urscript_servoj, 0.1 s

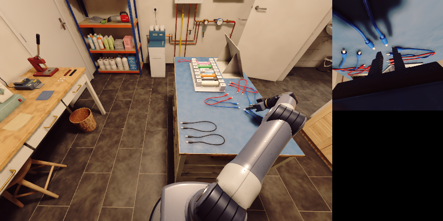R joints 46 77 26 37 71 -87, 644 -415 52, 52 29 -80, -51 86 -2, 25. Torso joints 517. Base. Camera 21 153 692, 68 1 -74, 2 -100 0
servoj([0.7975, 1.3368, 0.4564, 0.6541, 1.2327, -1.5267])
rq_move(197)
set_torso([0.517])
set_base([0.000, 0.000, 0.0000])

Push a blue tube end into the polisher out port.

servoj([0.8098, 1.3673, 0.4374, 0.6823, 1.2414, -1.5546])
set_base([0.000, 0.000, 0.0002])
